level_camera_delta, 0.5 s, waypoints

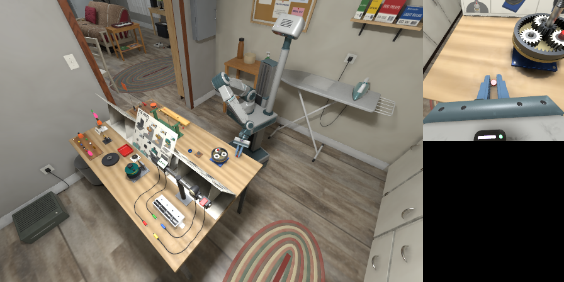R 177 973 797, -33 68 -66, -89 1 45, 13. Base. Camera 1811, -1 72 69, 100 1 0

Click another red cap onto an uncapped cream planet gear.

R494462498500504500487 B500500500
